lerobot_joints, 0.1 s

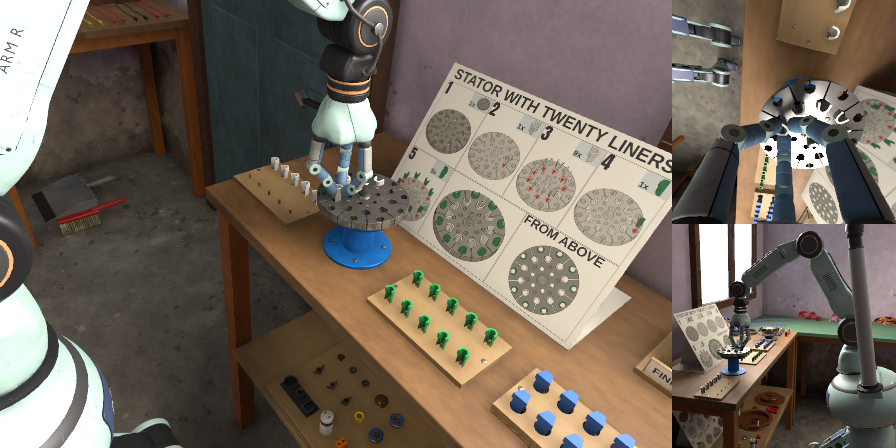R joints -3 14 104 -1 51 19, 445 20 133, 0 0 -100, 96 -27 0, 9, tips 0 -11 146, 11 7 146, -11 7 146. Torso joints 200. Base. Camera 16 -510 568, 50 62 -60, 81 -59 7
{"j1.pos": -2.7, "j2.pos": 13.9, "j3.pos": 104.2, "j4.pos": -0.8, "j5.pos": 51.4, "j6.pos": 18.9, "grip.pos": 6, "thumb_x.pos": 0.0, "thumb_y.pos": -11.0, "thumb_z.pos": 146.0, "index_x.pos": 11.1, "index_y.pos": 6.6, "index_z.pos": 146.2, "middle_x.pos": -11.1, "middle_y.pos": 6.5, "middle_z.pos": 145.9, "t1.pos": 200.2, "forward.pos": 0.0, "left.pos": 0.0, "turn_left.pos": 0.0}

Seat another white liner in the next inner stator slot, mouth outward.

{"j1.pos": -2.7, "j2.pos": 14.2, "j3.pos": 104.4, "j4.pos": -0.8, "j5.pos": 51.0, "j6.pos": 18.9, "grip.pos": 0, "thumb_x.pos": 0.0, "thumb_y.pos": -10.0, "thumb_z.pos": 146.0, "index_x.pos": 9.1, "index_y.pos": 5.6, "index_z.pos": 145.2, "middle_x.pos": -9.2, "middle_y.pos": 5.5, "middle_z.pos": 144.9, "t1.pos": 200.2, "forward.pos": -0.1, "left.pos": 0.2, "turn_left.pos": 0.0}
